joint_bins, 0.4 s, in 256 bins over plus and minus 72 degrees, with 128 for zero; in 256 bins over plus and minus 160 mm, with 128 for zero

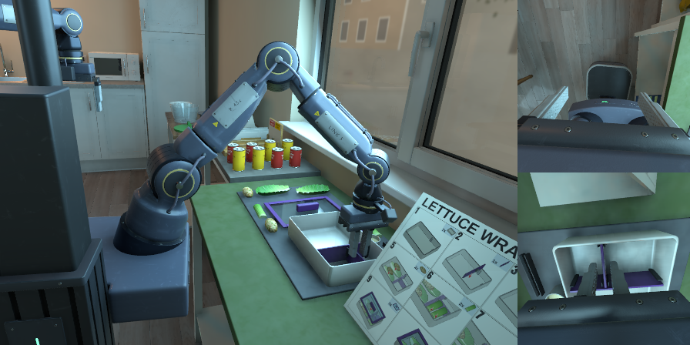R joints 76 26 -37 91 27 51 51, -28 -647 68, 0 0 -100, -14 99 0, 20. L joints -37 13 -2 91 -16 88 37, 368 81 344, 0 0 -100, 0 -100 0, 110. Torso joints 481. Base. Camera -677 -254 530, 92 -18 -35, -18 -98 5

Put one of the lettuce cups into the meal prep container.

107 115 128 133 111 129 132 139 128 128 128 128 128 128 128 255 128 128 128 128
